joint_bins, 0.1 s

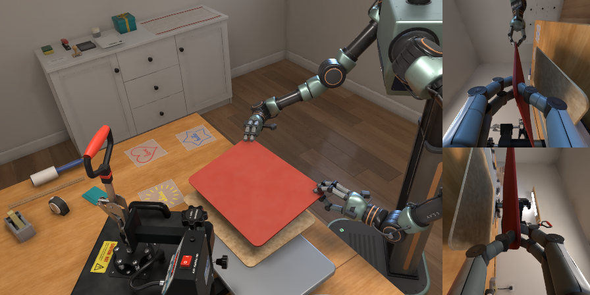R joints 34 -13 32 89 -79 -119, 550 134 213, 4 99 9, -7 -9 99, 0, tips 0 -9 144, 12 9 146, -12 6 146. L joints -63 54 103 29 56 0, 291 361 211, 89 -45 2, 7 8 -99, 0, tips 0 9 144, 12 -10 147, -12 -4 146. Torso joints 798. Camera 322 1244 1062, 23 -76 -61, -97 -23 -8

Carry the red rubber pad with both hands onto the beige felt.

128 128 128 128 128 128 0 128 128 128 128 128 128 128 128 128 128 128 128 128 128 128 1 128 128 128 128 128 128 128 128 128 127
